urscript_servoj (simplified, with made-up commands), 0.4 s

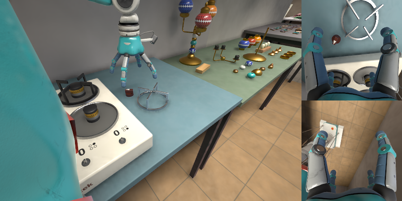R joints 91 103 -77 134 -70 86 -11, 304 -368 348, 1 1 -100, -49 -87 -1, 126, tips 0 -73 123, 72 0 123, 0 72 123, -72 0 123. L joints 24 85 -42 115 -101 75 -16, 343 441 129, -1 -1 -100, 61 -79 0, 126, tips 0 80 119, 80 0 119, 0 -80 119, -80 0 119. Torso joints 533. Base. Head 52 38. Camera 129 68 340, 49 62 -61, 78 -62 0
right: servoj([1.5852, 1.8025, -1.3435, 2.3353, -1.2141, 1.5008, -0.1948])
right: rq_move(0)
right: set_thumb([0.000, -0.073, 0.123])
right: set_index([0.072, 0.000, 0.123])
right: set_middle([0.000, 0.072, 0.123])
right: set_ring([-0.072, 0.000, 0.123])
left: servoj([0.4263, 1.4763, -0.7251, 2.0133, -1.7592, 1.3144, -0.2732])
left: rq_move(0)
left: set_thumb([0.000, 0.080, 0.119])
left: set_index([0.080, 0.000, 0.119])
left: set_middle([0.000, -0.080, 0.119])
left: set_ring([-0.080, 0.000, 0.119])
set_torso([0.533])
set_base([0.000, 0.000, 0.0000])
set_head([0.9018, 0.6588])

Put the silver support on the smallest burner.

left: servoj([0.5768, 1.2147, -0.8141, 1.7996, -1.8783, 1.3988, -0.3185])
left: set_middle([0.000, -0.081, 0.119])
left: set_ring([-0.081, 0.000, 0.119])
set_base([0.000, 0.000, 0.0001])
set_head([0.8998, 0.6581])
